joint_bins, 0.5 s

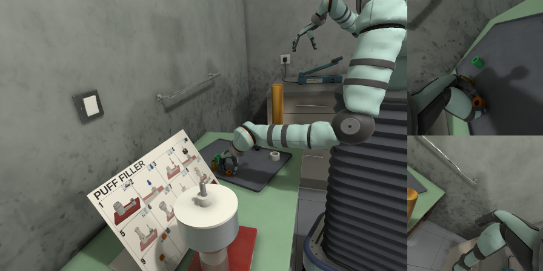R joints 41 63 -20 143 102 -129 112, 377 -223 398, 0 0 -100, 100 0 0, 81, tips 13 -10 103, 18 89 104, 3 90 105. L joints 1 20 5 84 38 -55 8, 422 377 17, 0 0 -100, -100 -4 0, 19, tips 13 -25 104, 18 -55 105, 3 -57 105. Torso joints 317. Base. Camera -59 957 489, 66 -65 -38, -73 -67 -13

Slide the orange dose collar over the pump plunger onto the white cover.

128 128 128 128 128 128 128 255 128 128 128 128 128 128 128 128 128 119 134 139 159 144 97 138 12 128 126 128 127 130 128 128 129 128 128 128 128 128
